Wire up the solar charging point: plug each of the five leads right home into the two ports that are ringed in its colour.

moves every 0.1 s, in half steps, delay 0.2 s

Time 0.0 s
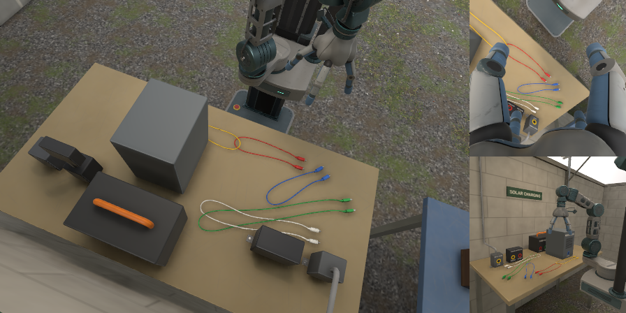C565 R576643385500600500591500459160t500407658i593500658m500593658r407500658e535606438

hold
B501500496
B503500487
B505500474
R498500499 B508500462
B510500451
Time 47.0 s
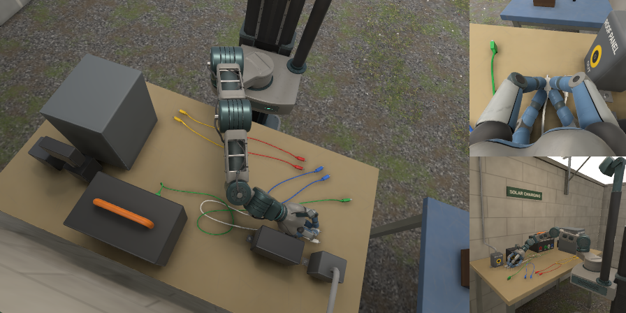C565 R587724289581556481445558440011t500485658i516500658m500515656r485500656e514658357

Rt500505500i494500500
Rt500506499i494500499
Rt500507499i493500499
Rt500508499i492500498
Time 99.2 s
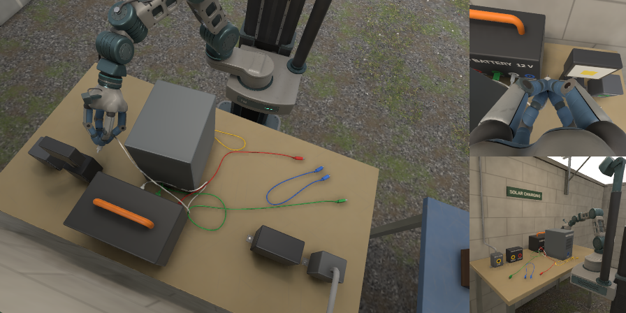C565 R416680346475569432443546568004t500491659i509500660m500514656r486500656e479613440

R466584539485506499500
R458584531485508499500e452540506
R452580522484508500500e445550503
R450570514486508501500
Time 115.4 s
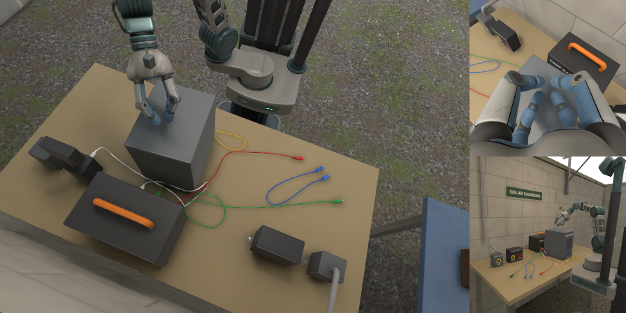C565 R472643343521572434414546522022t500480657i520500658m500520657r479500657e487608441

R610526477502480501500
R608532480502482501500
R608538480502482501500
R604544481500482502500
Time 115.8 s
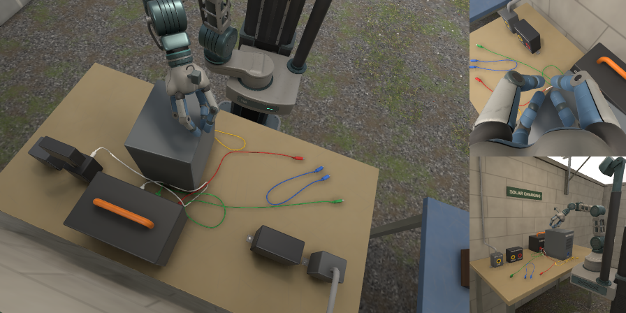C565 R499649338530574440411544509022t500480657i520500658m500520657r479500657e495607442

R602546481500480500500
R602548481500480500500
R600552480500480500500
R601554482500478498500
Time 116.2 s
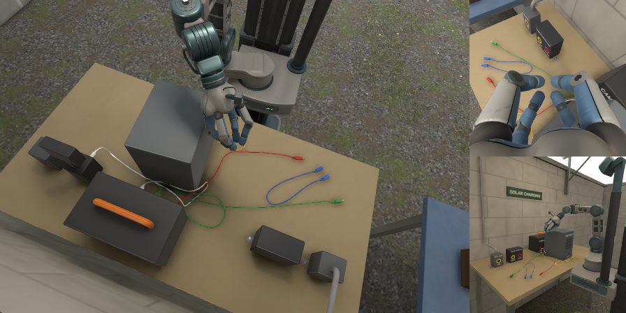C565 R519658334538575445410544498022t500480657i520500658m500520657r479500657e498606439

R599556482501478498500
R598556480501476498500
R598556478499474496500e511516436
R596558479499472494500
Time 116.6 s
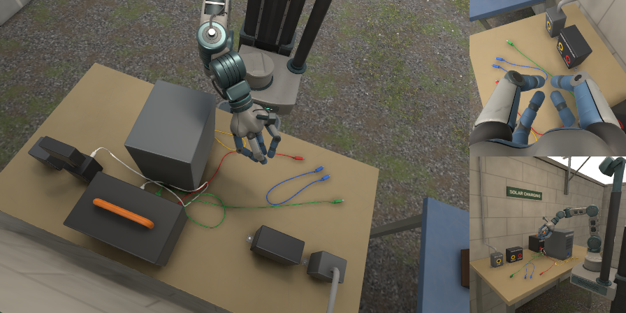C565 R541670330547575453412545483022t500480657i520500658m500520657r479500657e500607428

R594558479498470492500
R595560475498466492500
R594562473498464490500
R592562473499462488500
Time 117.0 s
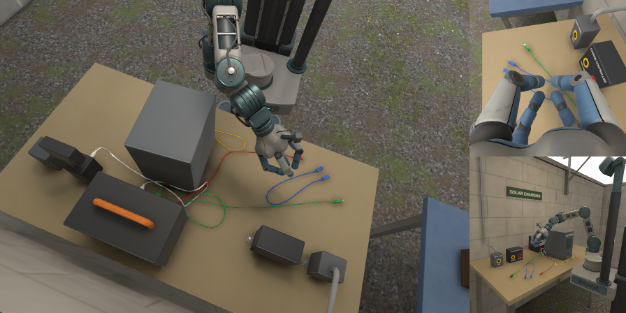C565 R563683326560572465420548463022t500480657i520500658m500520657r479500657e504612411

R589564470499458488500
R588568466499456488500e533578375
R588568466499454486500
R583568468496454484500
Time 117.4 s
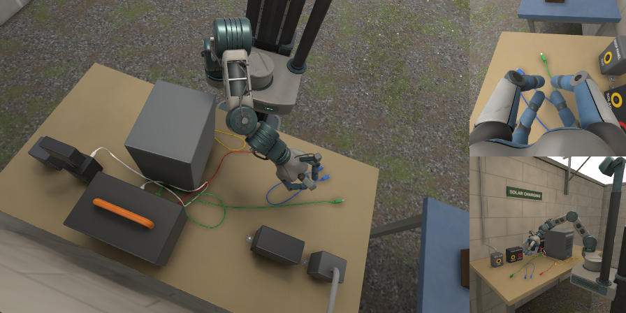C565 R583697320573566486440554441022t500480657i520500658m500520657r479500657e511625385

R572562468497460486500
R557552474497466488500
R541538482498476490500
R528526487499484494500
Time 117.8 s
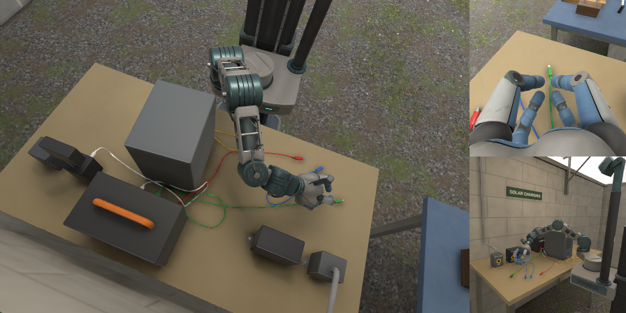C565 R599710314580559509466557425022t500480657i520500658m500520657r479500657e520644360

R513512493
R503504497500498500500
hold
hold
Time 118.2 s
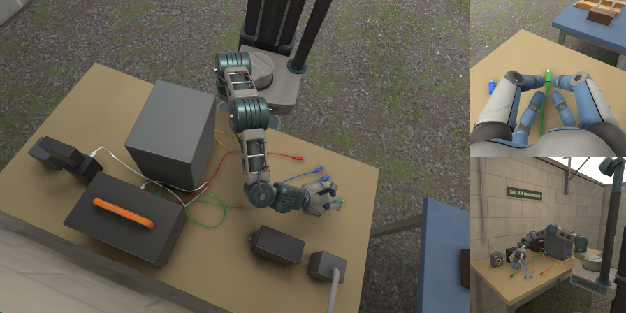C565 R603714313581557515474558423022t500480657i520500658m500520657r479500657e524650353

R513508503
R524514505502502500500
R534522504
R534524504
